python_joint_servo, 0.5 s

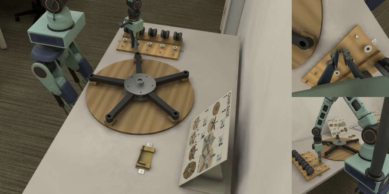R joints -5 38 21 121 -30 26 -11, 405 160 31, 0 0 -100, -87 49 0, 17. Torso joints 387. Base. Camera 848 -1335 1116, -17 69 -70, 97 25 1
arm.servo_j([-0.090, 0.668, 0.362, 2.112, -0.525, 0.446, -0.200])
arm.gripper.move(0.017)
torso.move(0.387)
base.move(0.000, 0.000, 0.000)

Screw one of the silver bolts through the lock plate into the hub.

arm.servo_j([-0.092, 0.671, 0.359, 2.111, -0.528, 0.442, -0.197])
arm.gripper.move(0.000)
